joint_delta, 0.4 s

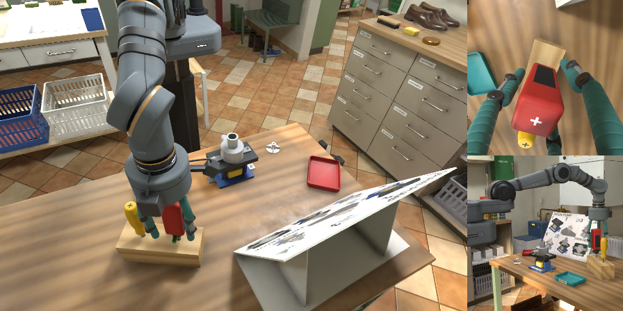R joints 6 12 67 50 -21 75 20, 694 -166 141, 0 1 -100, 86 51 0, 70. Torso joints 850. Base. Camera 1006 -186 637, -64 32 -70, 43 90 2

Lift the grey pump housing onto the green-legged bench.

R529461425448439659453500
